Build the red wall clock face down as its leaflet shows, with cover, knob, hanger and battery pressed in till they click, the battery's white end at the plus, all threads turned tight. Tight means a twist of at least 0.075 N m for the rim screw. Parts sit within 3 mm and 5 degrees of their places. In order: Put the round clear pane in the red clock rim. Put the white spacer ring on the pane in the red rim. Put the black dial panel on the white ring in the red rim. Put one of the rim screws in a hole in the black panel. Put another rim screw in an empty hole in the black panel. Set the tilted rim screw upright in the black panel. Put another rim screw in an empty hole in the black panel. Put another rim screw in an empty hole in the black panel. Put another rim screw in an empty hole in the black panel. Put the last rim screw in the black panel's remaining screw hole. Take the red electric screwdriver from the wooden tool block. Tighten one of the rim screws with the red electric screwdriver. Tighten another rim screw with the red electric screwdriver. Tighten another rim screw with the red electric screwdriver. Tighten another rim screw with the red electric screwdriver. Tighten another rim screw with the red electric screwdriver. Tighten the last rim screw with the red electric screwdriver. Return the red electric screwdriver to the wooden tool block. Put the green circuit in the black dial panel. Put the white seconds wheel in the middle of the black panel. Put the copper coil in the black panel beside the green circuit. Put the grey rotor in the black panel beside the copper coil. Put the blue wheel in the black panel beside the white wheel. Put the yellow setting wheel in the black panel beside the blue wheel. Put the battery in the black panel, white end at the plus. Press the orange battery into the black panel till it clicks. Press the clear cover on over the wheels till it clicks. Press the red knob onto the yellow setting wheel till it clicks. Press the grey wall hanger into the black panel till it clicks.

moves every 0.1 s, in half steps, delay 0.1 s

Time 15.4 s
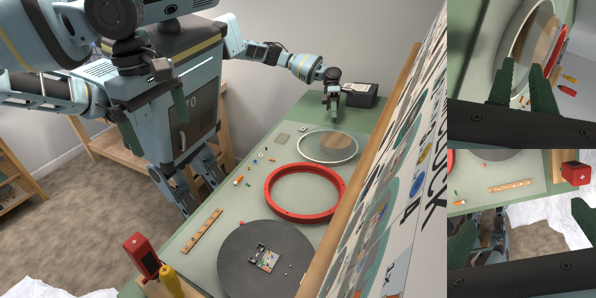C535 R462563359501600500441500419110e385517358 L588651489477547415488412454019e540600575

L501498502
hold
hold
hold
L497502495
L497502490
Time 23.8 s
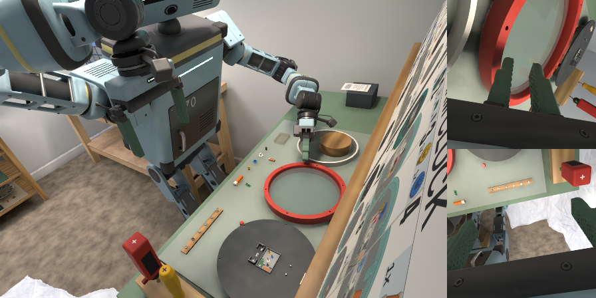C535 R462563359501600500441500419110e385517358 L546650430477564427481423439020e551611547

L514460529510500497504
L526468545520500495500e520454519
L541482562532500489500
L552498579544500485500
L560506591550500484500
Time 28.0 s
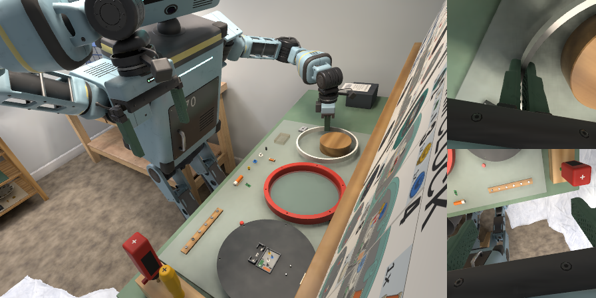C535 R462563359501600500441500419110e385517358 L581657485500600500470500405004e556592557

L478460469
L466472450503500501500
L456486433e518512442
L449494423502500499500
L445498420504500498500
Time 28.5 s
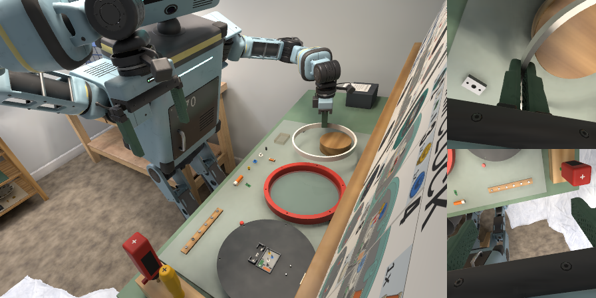C535 R462563359501600500441500419110e385516358 L573648472500600502470502405004e561593545

L445500420
L447498419502502499500
L447498419
L447498419502500499500
L445500420e495510409
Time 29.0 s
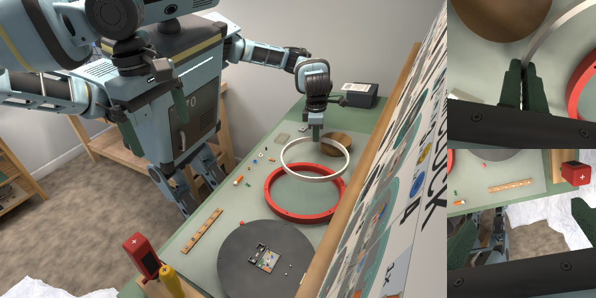C535 R462563359501600500441500419110e385516358 L560648453501600504469504405004e562598527

L447498424502500499500
L453498432
L466498448500500500500
L479500466
L490500485500500500500
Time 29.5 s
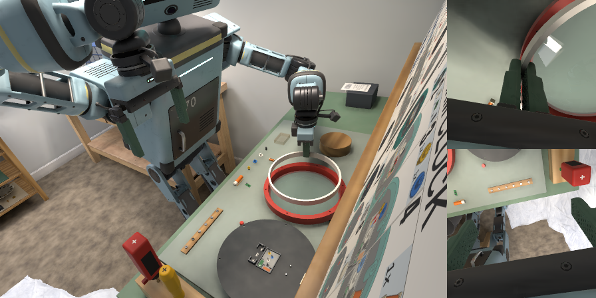C535 R462563359501600500441500419110e385517358 L547647434502600506470506405004e559601505

hold
hold
L500504500500500500500
L502510499502500499500
L504516498504502498500
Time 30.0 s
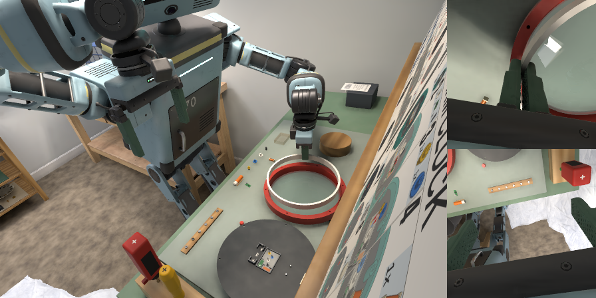C535 R462563359501600500441500419110e385517358 L546648432502600507470507405004e559601503

L503520496504502498500
L500522496
L498522496
L499520498
L500518500500500500500
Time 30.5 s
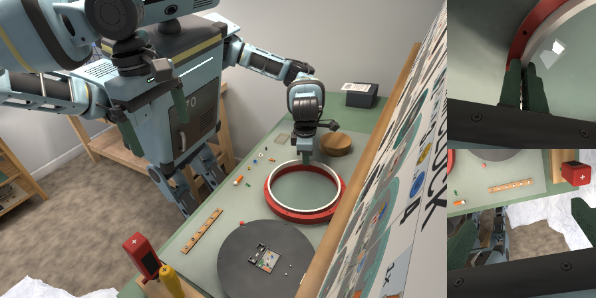C535 R462563359501600500441500419110e385517358 L547653431503600509470509405004e557603502

L499512498
L497508499
L498506501
hold
hold
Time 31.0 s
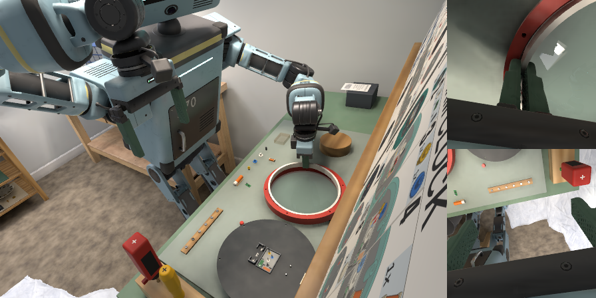C535 R462563359501600500441500419110e385517358 L546656431503600509470509405004e557604502

L500498500
hold
R498498496501502497500
R497498495502506495500
R496498491503510492500e483508502
R494496487505512491500e477510502
R491494487505514488500e473516500
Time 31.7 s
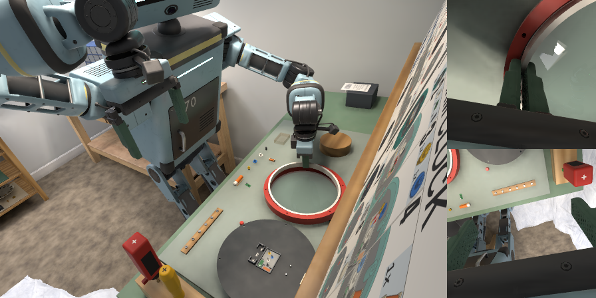C535 R461562357505600501437504422110e382518358 L546656431503600509470509405004e557604502

R492496484506516486500e469522500
R493496481507518483500e466528499
R493496481510520480500e463536498
R493494481512522479500e462538499
R495496480514522478500e463542498
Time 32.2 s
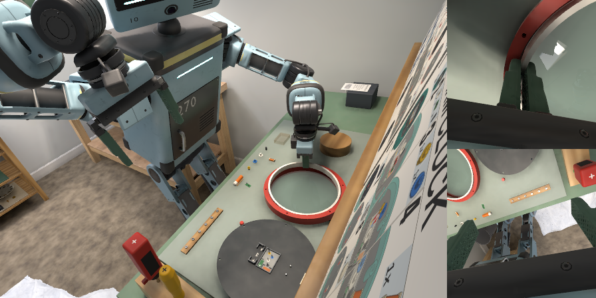C535 R459561352522597507427521435110e374525358 L546656431503600509470509405004e557604502

R498496479515522477500e466548494
R501496479516522474500e470556493
R505498482518520473500e473560491
R510502484521518474500e480564487
R515502486522516476500e488564486
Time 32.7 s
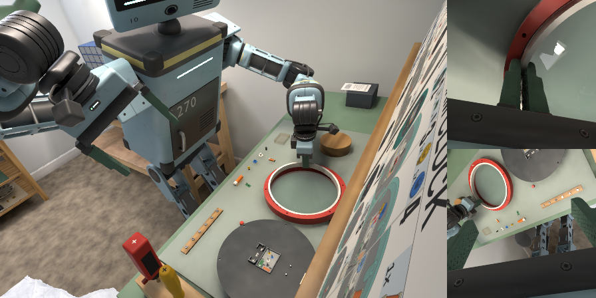C535 R459560347546588516424548455110e365539356 L546656431503600509470509405004e557604502

R520508486523514478500e496570482
R524514486521512479500e506574479
R529520486521506483500e515568477
R533536486517500489500e531564472
R537544489512496497500e537560471
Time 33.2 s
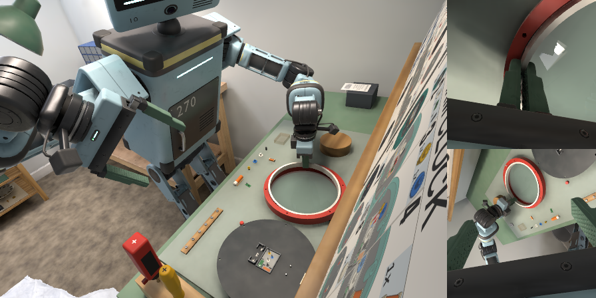C535 R465564343563573527432568474110e365557351 L546656431503600509470509405004e557604502

R540558491506492504500e550560471
R546562498502486508500e558554469
R548572503497482512500e564544471
R546568507492480515500e567534474
R546558511488480517500e569522477
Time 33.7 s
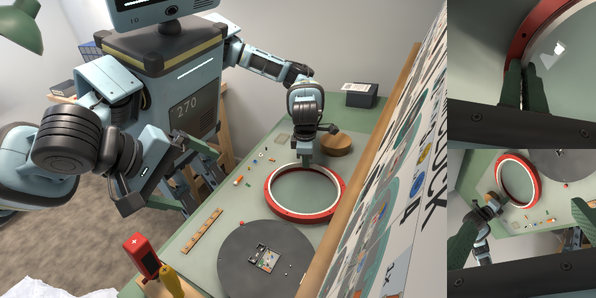C535 R477580342555576536431565468110e379572343 L546656431503600509470509405004e557604502

R546556513486478518500e573514480
R545552516485478519500e572504483
R544544516483478520500e571498485
R540538514480478519500e570494488
R536530514480480519500e567490492
